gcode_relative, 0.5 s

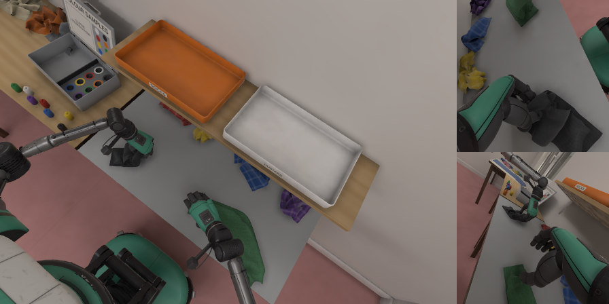R 430 -75 123, 12 32 -94, 32 88 34, 60, tips 15 9 124, 21 84 125, 4 85 125, -13 85 122, -28 86 110. L 489 255 30, -10 28 -95, -30 90 30, 13, tips 16 -29 125, 22 -57 126, 4 -56 126, -12 -51 122, -27 -52 109. Base. Camera 322 -179 978, 38 15 -91, 58 -81 11

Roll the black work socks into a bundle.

T1 G91 G1 X0.0 Y0.0 Z0.0 A0.0 B0.0 C0.0 S60.1
T2 G91 G1 X-4.0 Y11.0 Z3.1 A-15.6 B-5.4 C2.2 S0.0
T2 M100 (thumb) -0.7 -1.2 -0.5
